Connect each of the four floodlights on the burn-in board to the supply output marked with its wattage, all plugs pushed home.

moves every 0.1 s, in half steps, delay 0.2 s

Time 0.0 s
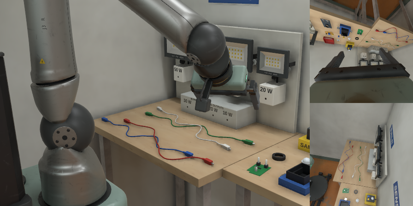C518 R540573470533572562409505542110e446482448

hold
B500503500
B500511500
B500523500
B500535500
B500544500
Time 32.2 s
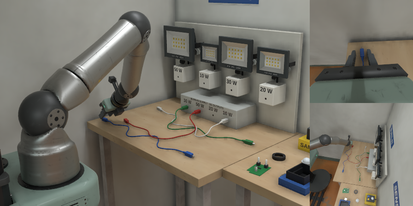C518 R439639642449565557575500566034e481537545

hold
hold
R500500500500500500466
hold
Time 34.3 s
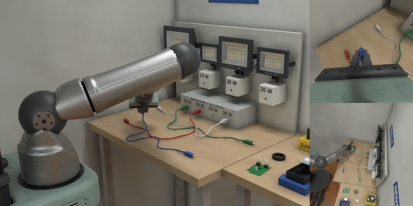C518 R483630633493564577600504506013e514555511

R613504473500548503500
R612504471500548503500
R611504469500548503500
R611506469500548503500
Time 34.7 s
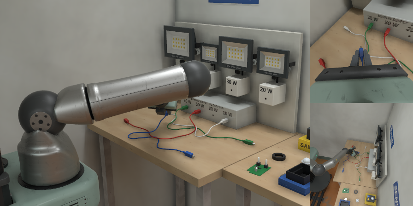C518 R508631626520564575595506470013e520565500

R606508473501548502500
R592516483500546500500
R573524495498542501500
R549524507500534503500
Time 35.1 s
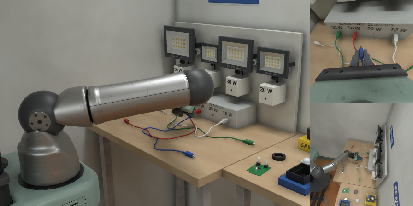C518 R532632619544564563578508438013e521569496

R529520513500522500500
R515512511500510500500
R507504507
hold
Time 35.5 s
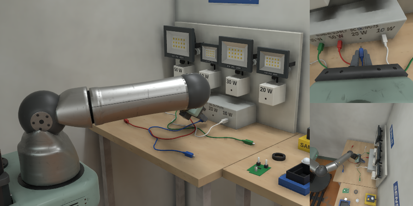C518 R541637620556565552562509422013e520574503

R501500502
hold
hold
R507494507
R515490514
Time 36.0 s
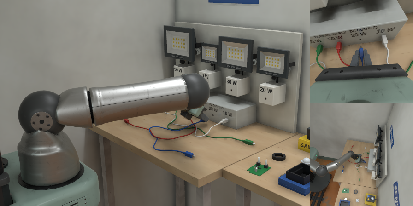C518 R542637621556565552562509422013e520574504

R517492517
R518494514
R517498513
R514500512
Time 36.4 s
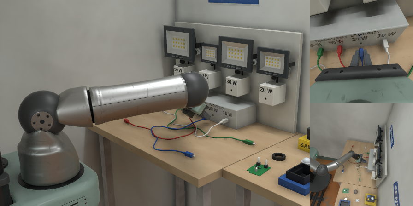C518 R545636623556565552562509422013e519574506

R512500513
R515500514
R517500517
R516500516
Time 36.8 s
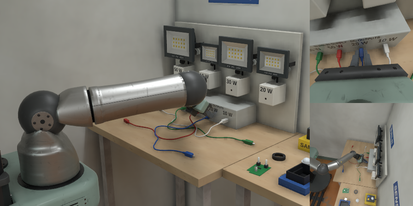C518 R547636625556565552562509422013e518574508

R516500516
hold
hold
R509500509
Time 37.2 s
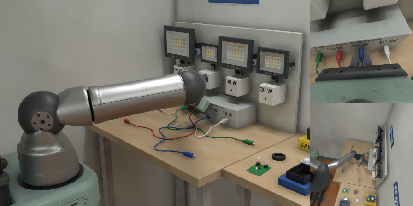C518 R548636626555566551562508422013e518573509

R501500502504500495521
R500500500503500498500
Re502510496
hold
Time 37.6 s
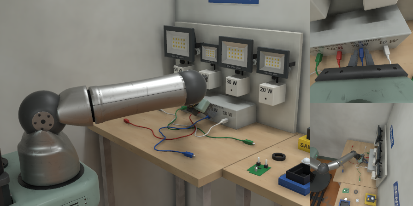C518 R548635626556565551562508422033e518573509

hold
R496492498
R490486493
R479476485499494498500
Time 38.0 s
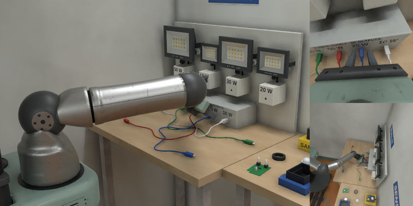C518 R548636626556565552562509422034e518574508

R470470479499486498500
R460466479502474499500
R452466485502464499500
R446476507500456497500
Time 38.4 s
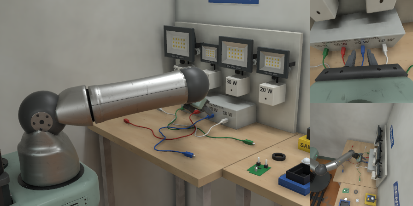C518 R544631623554564554566508425034e519570504

R443488534499450496500e500484493
R442498557500448497500e494490522
R443502568500450497500e486484545
R446506569500452497500e480478554
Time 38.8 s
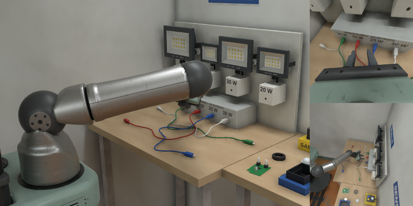C518 R531626627532563571589506454034e520565498

R448504565500454497500e477480556
R453500561500458497500e481506553
R456502559500460497500e492556540
R457504556500458497500e495592534
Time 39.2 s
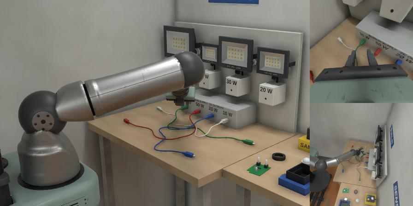C518 R521626640509563577599504485034e516561509

R450508561500454497500
R445510564502452496500
R447514563502452496500
R453514554502458496500
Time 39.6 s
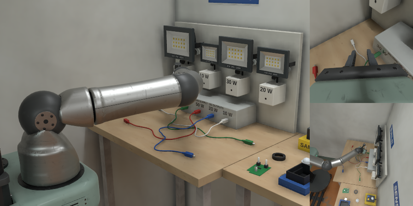C518 R509627655482563576598502521034e514577519

R462512542500470497500
R477508529500484497500
R490504517
R496500508
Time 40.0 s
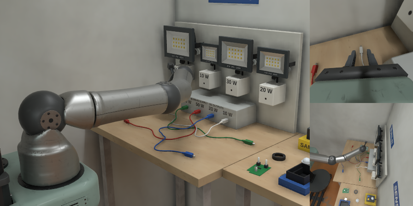C518 R500630666463563569588501547034e502588537

R500498503500500500500
hold
hold
R498504501
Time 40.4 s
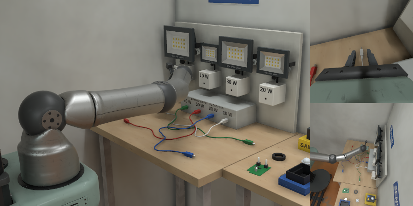C518 R499630668462563568588500548034e499589540

R496514505
R493528510
R490542517500502500500
R490548520
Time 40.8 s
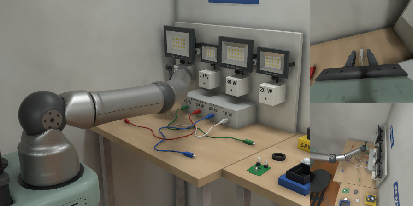C518 R499632669462563568588500548034e498589541

R491538514
R495520506
hold
hold
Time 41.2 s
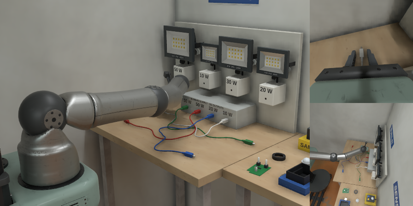C518 R497641672463563568588500547034e493593545

R500500500500500500466
hold
hold
hold
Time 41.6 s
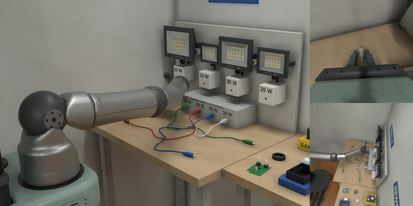C518 R497641672463563569588500547013e492594546

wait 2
R500492500e503504493
R502480496500504500500e515498487
R506462488501514502500
R512444479502526503500
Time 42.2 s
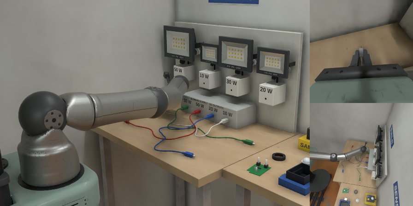C518 R496640672463563569588500547013e492594545

R514438465502538506500
R516436457501546509500
R514446455501542509500
R512458462500536507500
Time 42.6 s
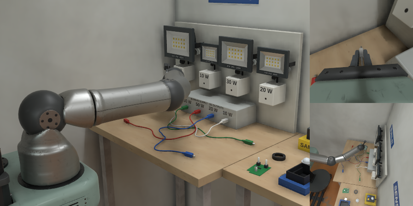C518 R499628666479561576597502525013e504585534

R513462466500534507500
R517464468500534507500
R522470469499532508500e480418490
R525472472497532507500e501468477
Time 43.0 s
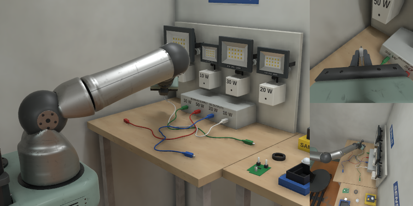C518 R502620659496559580600506501013e508557525

R542476472500540507500
R563476472503548508500
R581482469503552508500
R585486468501552509500
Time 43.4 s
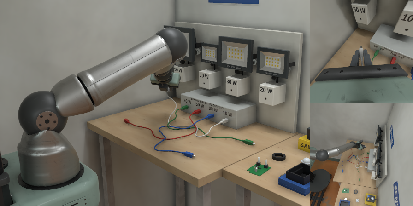C518 R510613651517560578595512470013e507546521

R578490478501552509500
R571498489500550507500
R553504501499540506500
R537506510501528504500
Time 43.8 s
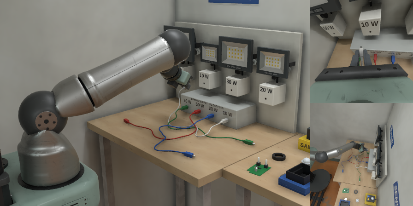C518 R526610645540560569578518440013e508547519

R522506514501516502500
R511502509500506500500
R505498504
hold
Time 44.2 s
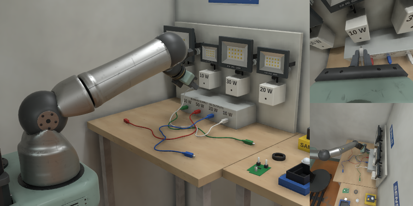C518 R535611647553561559561520424013e506550525

hold
R501500502
R507494507
R515490511
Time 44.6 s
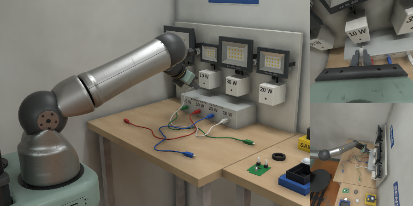C518 R536611647553561559561520424013e505550526

R518490514
R519496516
R518498514
R515500511
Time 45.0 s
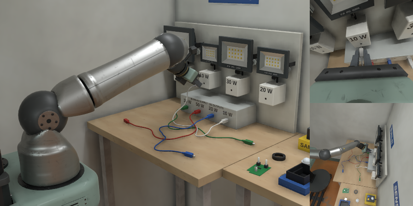C518 R539609650552562559561520424013e505551527

R513500511
R515500514
R519500516
R518500514
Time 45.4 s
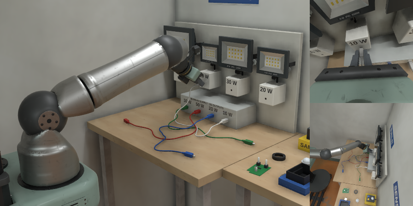C518 R542609651552562558561520424013e504552529

R518500514
R516500516503500498500
hold
hold
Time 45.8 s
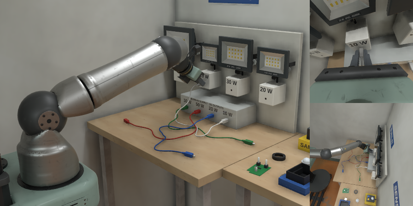C518 R542609652552563558561520423013e503553531

R509500509e504510499
R501500502503500498521
R500500500
hold
hold
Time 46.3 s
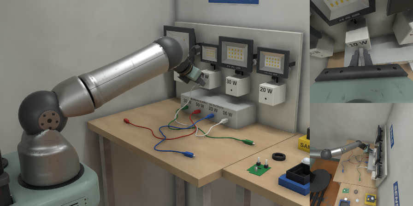C518 R542609652552562558561520423015e504553530

hold
R495494496
R489488491500498500500
R474482482500494497500
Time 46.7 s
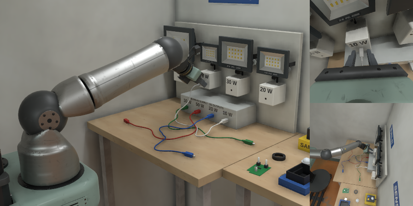C518 R542609652553562558561520423034e504554530

R463482472500486497500
R447486464499472496500
R435492458498460494500e526470434
R422504460498454494500
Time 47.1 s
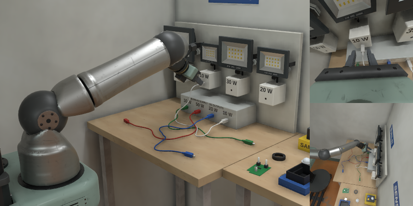C518 R537606648550561561565520427034e505548525

R415514468498452494500
R406522476498450494500
R403526481497448492500
R401532483497448492500
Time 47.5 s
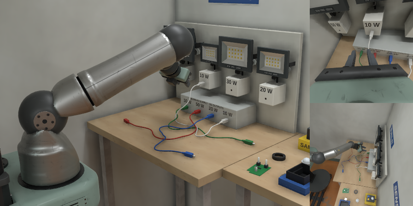C518 R520606640531560574586515451034e510543511

R400532481498450494500
R400532481498450494500
R403536481497450492500
R404542480497448492500
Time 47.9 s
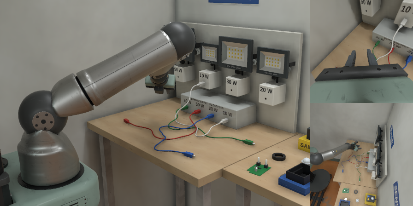C518 R499612636505560580599509487034e511541508

R410548481498450494500
R417552481498452494500
R428550483498458494500e460484554
R447536491498470494500e475498538
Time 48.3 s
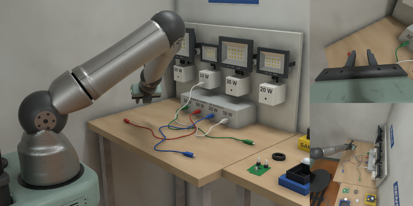C518 R478622633478562576597503525034e504534515

R467524499498482497500e481504531
R482512506e487500519
R492504506500498500500e493500510
R500500503e498502504
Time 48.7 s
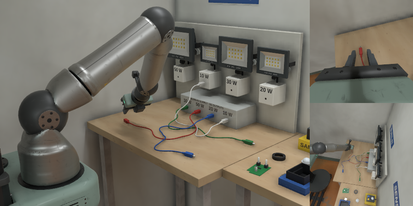C518 R467629631464564568588500547034e498532524

hold
hold
hold
R495514506
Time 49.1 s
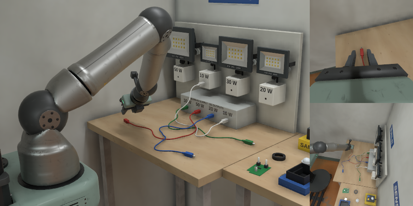C518 R465630632463564567587500549034e497532526

R491530514
R488544521
R489546523
R492536516
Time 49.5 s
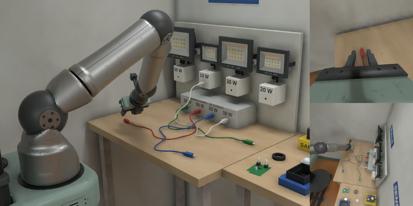C518 R464633633463564567587500549034e498536527

R496520508
R498508501
hold
hold
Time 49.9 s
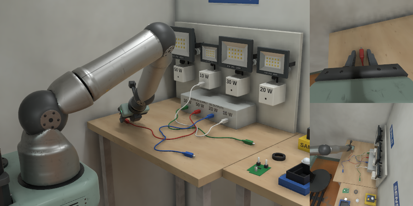C518 R462641637463564567587500549034e499544531

R500500500500498500466
hold
hold
hold
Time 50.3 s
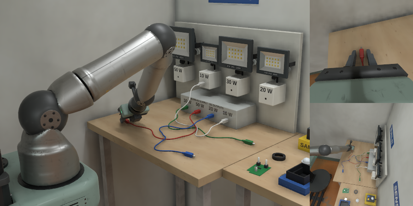C518 R462641637462564567587500549016e499544531

hold
hold
R502492499500502500500
R504482502500504500500
R511466512500510503500
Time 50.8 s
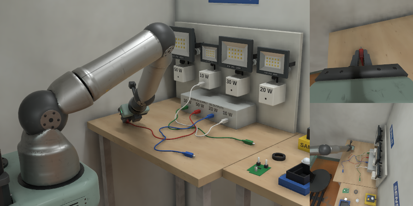C518 R462641637462564567587500549013e499544532

R519454523502520506500
R532444534501534509500
R543442543503542510500e539536469
R547440548503546510500e543554471
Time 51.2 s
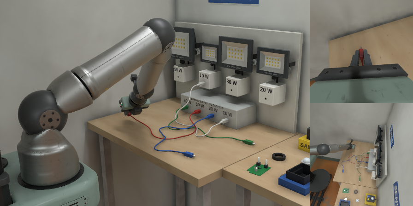C518 R465633640469562572592502538013e499541529

R552438549503550510500e536556479
R552442549502550513500e518542497
R551448550504548512500
R553460553503548510500
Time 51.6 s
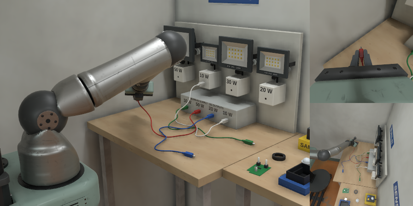C518 R476620650491560580599511503013e506549524

R558472557503550510500
R563482560503550510500
R563488560503548510500
R562492559503548510500
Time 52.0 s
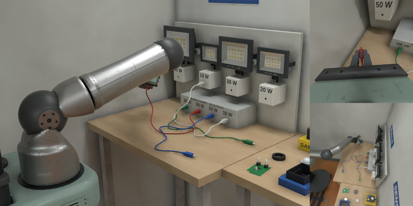C518 R487612660513559580594519472013e504554530

R560494556503548510500
R553498546501544509500
R544502537501538509500
R533504528502526506500
